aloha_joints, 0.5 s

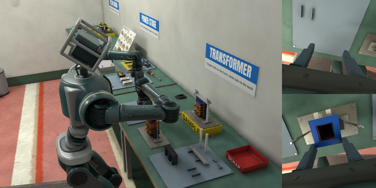R joints 85 18 -85 116 -100 95 -82, 355 -4 945, 12 1 -99, -1 -100 -1, 61. L joints 102 66 -94 114 -83 94 48, 406 296 997, 0 0 -100, 0 -100 0, 67. Torso joints 377. Base. Camera -149 -1358 1776, 29 85 -43, 94 -34 -4
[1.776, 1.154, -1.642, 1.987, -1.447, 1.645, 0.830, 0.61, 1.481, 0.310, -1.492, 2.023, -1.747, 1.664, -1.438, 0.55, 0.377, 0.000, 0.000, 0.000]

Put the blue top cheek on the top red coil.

[1.776, 1.154, -1.642, 1.987, -1.447, 1.645, 0.830, 0.61, 1.460, 0.305, -1.523, 2.015, -1.775, 1.650, -1.462, 0.45, 0.377, 0.000, 0.000, 0.000]
